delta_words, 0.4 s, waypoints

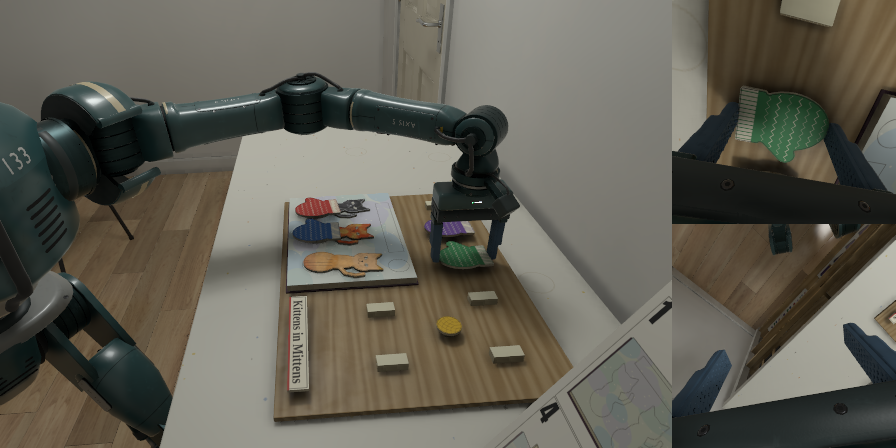R -330 157 219, 0 100 0, 51 0 86, 110. L 198 456 641, -1 100 0, -100 -1 -6, 83. Base. Camera 1290, -1 53 85, 100 3 0

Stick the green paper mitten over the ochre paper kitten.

L left 24 up 30 cw 1 close 8 B500500500
